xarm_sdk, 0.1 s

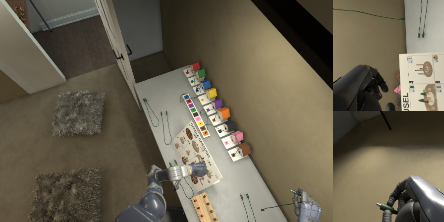R 590 -147 649, 66 55 -51, 39 33 86, 1, tips 18 35 106, 18 56 108, 6 45 63, -10 43 56, -22 42 51. L 419 220 354, 55 32 -77, -50 86 0, 12, tips 18 -28 106, 18 -65 107, 7 -44 75, -10 -41 66, -21 -39 59. Base. Camera 132 114 1607, 26 36 -89, 77 -64 -3
right.set_servo_cartesian([590.0, -147.3, 649.3, 120.7, 0.6, 129.9])
right.set_gripper_position(5)
right.move_thumb(18.5, 34.8, 106.5)
right.move_index(18.5, 56.2, 108.1)
right.move_middle(6.4, 44.6, 62.9)
right.move_ring(-10.1, 43.2, 55.6)
right.move_little(-21.9, 41.9, 50.5)
left.set_servo_cartesian([419.5, 219.9, 354.3, -180.0, 39.9, -149.7])
left.set_gripper_position(103)
left.move_thumb(17.6, -28.0, 106.3)
left.move_index(17.6, -65.4, 107.4)
left.move_middle(6.5, -44.0, 74.7)
left.move_ring(-10.3, -40.6, 66.0)
left.move_little(-21.3, -39.5, 59.3)
base.move(0.0, 0.0, 0.0)

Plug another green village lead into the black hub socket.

right.set_servo_cartesian([590.2, -147.3, 648.7, 120.7, 0.5, 129.8])
right.set_gripper_position(2)
right.move_thumb(18.5, 40.1, 104.2)
right.move_index(19.5, 50.6, 105.5)
right.move_middle(6.4, 44.6, 62.8)
right.move_ring(-10.1, 42.9, 55.7)
right.move_little(-21.2, 41.2, 51.2)
left.set_servo_cartesian([419.4, 219.9, 354.4, -179.9, 39.9, -149.7])
left.set_gripper_position(108)
left.move_thumb(17.6, -27.1, 106.2)
left.move_index(17.6, -65.2, 107.4)
left.move_middle(6.5, -43.5, 74.2)
left.move_ring(-10.7, -40.2, 66.2)
left.move_little(-21.6, -39.4, 59.6)
